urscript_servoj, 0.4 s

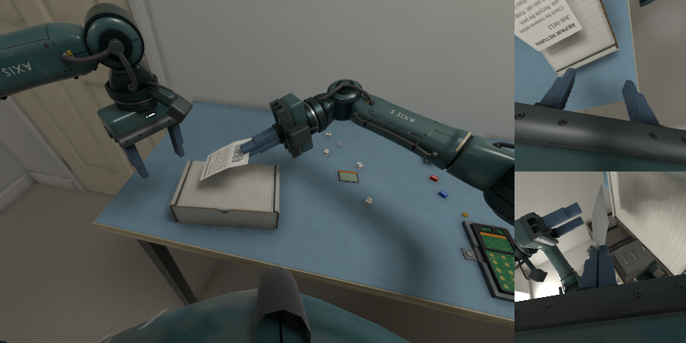R joints 72 24 -76 74 -37 69 17, 459 49 157, -41 86 -31, 0 -34 -94, 0. L joints 94 51 -85 111 -85 97 -67, 423 208 154, 0 1 -100, -79 62 1, 66. Torso joints 331. Base. Head 4 46. Camera 109 6 460, 69 5 -72, 7 -100 0
servoj([1.2527, 0.4263, -1.3254, 1.2984, -0.6525, 1.2080, 0.3000]) # right
rq_move(255) # right
servoj([1.6489, 0.8834, -1.4852, 1.9399, -1.4777, 1.6978, -1.1709]) # left
rq_move(101) # left
set_torso([0.331])
set_base([0.000, 0.000, 0.0000])
set_head([0.0716, 0.8021])

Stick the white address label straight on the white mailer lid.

servoj([1.1939, 0.4101, -1.3414, 1.2719, -0.6738, 1.1922, 0.2396]) # right
servoj([1.6177, 0.7007, -1.4908, 1.8207, -1.5161, 1.6770, -1.6054]) # left
rq_move(190) # left
set_torso([0.332])
set_base([0.000, 0.000, -0.0001])
